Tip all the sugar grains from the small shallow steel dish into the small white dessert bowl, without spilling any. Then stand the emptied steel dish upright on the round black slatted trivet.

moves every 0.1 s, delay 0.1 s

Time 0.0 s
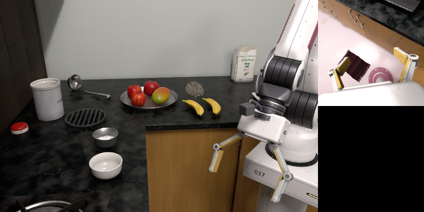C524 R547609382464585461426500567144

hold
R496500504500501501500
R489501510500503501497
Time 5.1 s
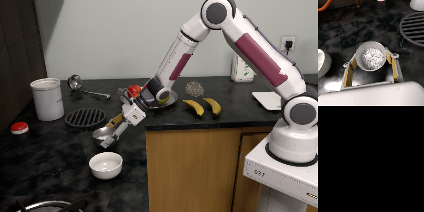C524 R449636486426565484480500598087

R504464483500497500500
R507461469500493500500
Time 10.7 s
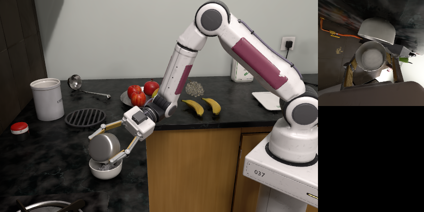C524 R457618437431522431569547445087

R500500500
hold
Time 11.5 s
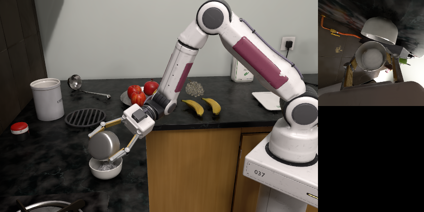C524 R457616439432525431569552450087

R487487533527490509500
R483488543531489510500
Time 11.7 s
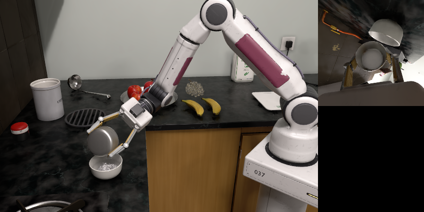C524 R455614443435532431569561462087

R479489551532488511500
R478492556532488511500
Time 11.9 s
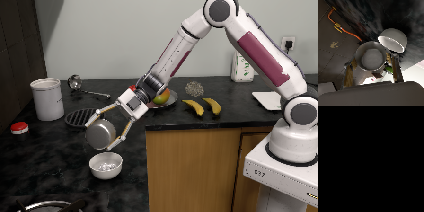C524 R452612451437541434567572481087

R477495559531489511500
R476498561531490510500
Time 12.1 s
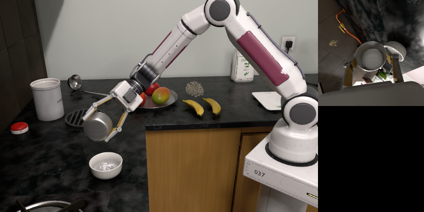C524 R448611461439549437563578501087

R475500562531490510500
R475501562530490510500
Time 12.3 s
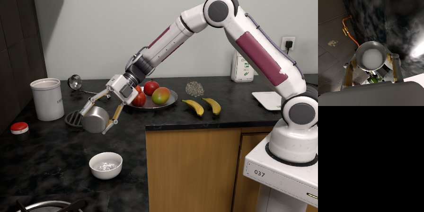C524 R443610472440557444557580520087

R475502562530490511500
R475504561530489510500
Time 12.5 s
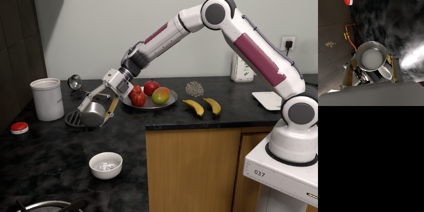C524 R439610483440563451550578539087

R475506561531489510500
R476507560531489510500
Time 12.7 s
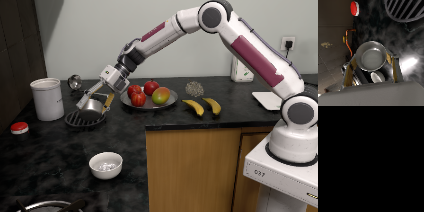C524 R434611494439568459542572556087

R477509559531489511500
R477510557532489512500
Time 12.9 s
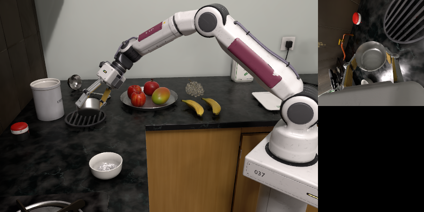C524 R430612505438571468533561572087

R478513554533488512500
R479516549534488512500
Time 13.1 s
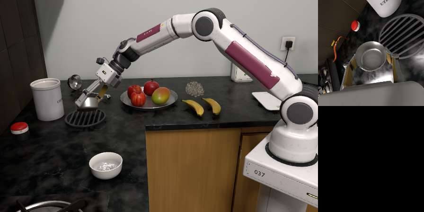C524 R426614516434572477523548585087

R483518542532489511500
R486519535530490511500
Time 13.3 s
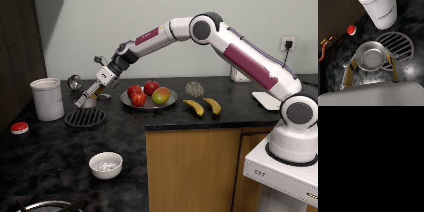C524 R422617525431571486512530595087

R489522528524492509500
R491525522519494506500
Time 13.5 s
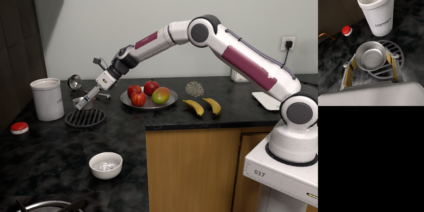C524 R420620531427568495505513599087

R494527514511496503500
R497524508
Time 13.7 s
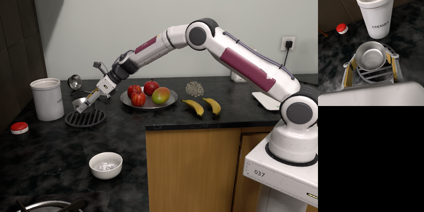C524 R418625535425566499501502600087

R499521503501500501500
R499516501
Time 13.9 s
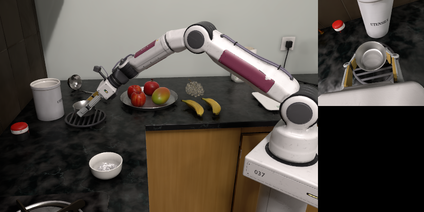C524 R418629536424565500500500600087

R500510500
R500504500
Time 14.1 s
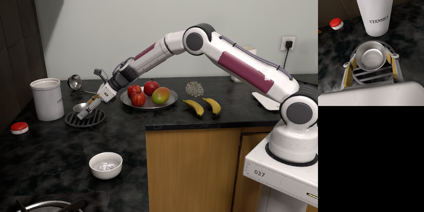C524 R417632536424565500500500600087

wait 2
R500502499500500500531
hold
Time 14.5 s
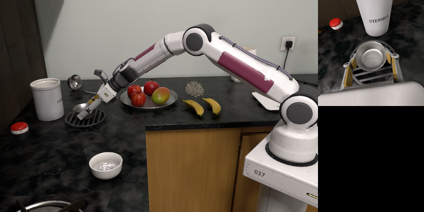C524 R417632536424564500500500600087

hold
hold
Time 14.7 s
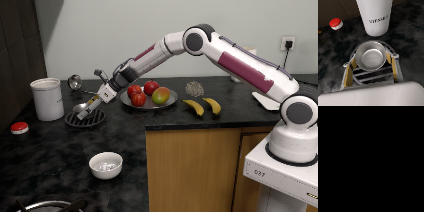C524 R417632536423564500500500600087

hold
hold
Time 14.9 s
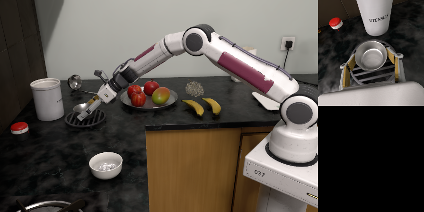C524 R417633536424565500500500600115

R502497500
R506490500
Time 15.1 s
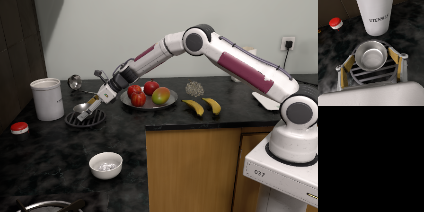C524 R417633536424565500500500600118

R512479500500500500509
R520466500
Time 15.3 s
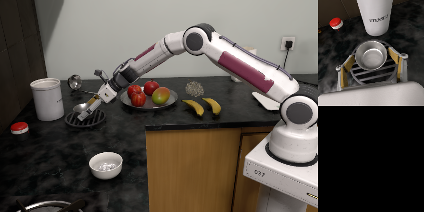C524 R418632536424564500500500600118

R527459500500500499517
R531455501
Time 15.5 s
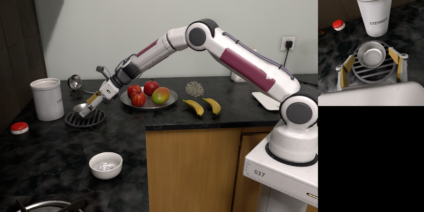C524 R421627536423564500500500600118

R530460500500500499524
R525468500
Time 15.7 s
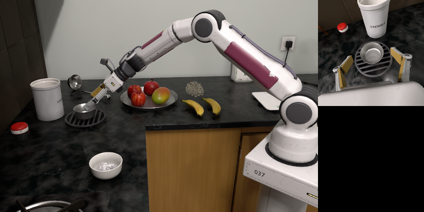C524 R426618536424565501501500600136

R517479499
R509489500
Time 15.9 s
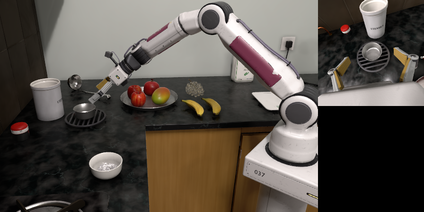C524 R431612536424565501501500600144

hold
hold
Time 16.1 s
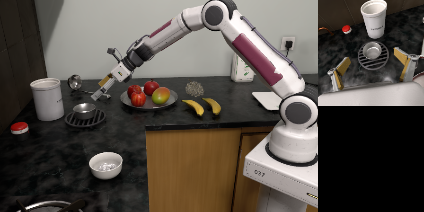C524 R434609536424565501501500600144

hold
hold
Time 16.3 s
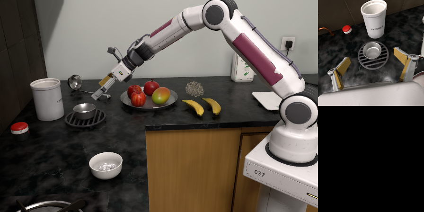C524 R434609536424565500501500600144

hold
hold
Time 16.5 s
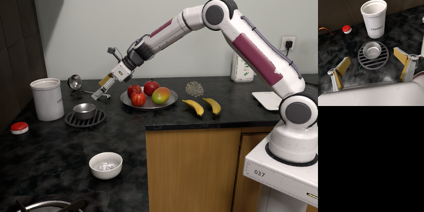C524 R434609536424565500500500600144

hold
hold
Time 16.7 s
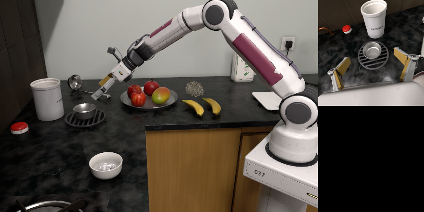C524 R434609536424565500500500600144

hold
hold
